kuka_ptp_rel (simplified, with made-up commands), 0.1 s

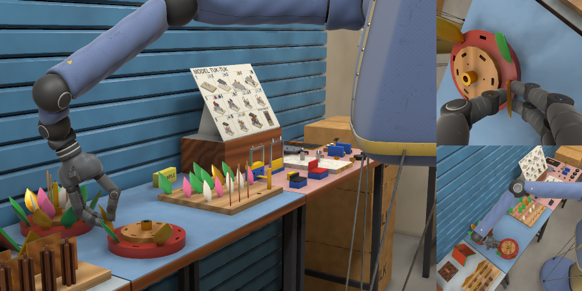R joints 94 -3 -130 62 -75 39 139, 786 27 54, -39 -15 -91, 90 15 -41, 1, tips 0 -13 176, 15 10 177, -15 10 178. Torso joints 810. Base. Camera 274 1370 503, 16 -97 -19, -99 -16 -1

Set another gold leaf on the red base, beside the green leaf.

PTP_REL {A1 0.12, A2 -0.47, A3 -0.79, A4 -0.47, A5 0.00, A6 0.94, A7 -0.25}
GRIP(0.0)
SET_torso({t1 -1.0})
SET_base({forward 0.1, left -0.2, turn_left -0.08})
